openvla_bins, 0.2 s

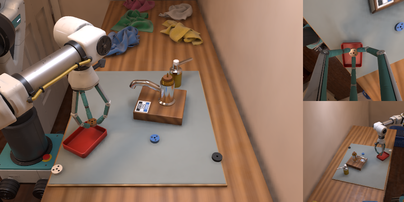R -187 62 835, 1 77 63, 48 55 -68, 25, tips 0 -18 199, 17 10 199, -17 10 199. Base. Camera 654, -1 -77 -63

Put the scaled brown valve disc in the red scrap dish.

127 134 131 128 125 126 15 128 128 128 128 128 128 128 128 128 128 128 128
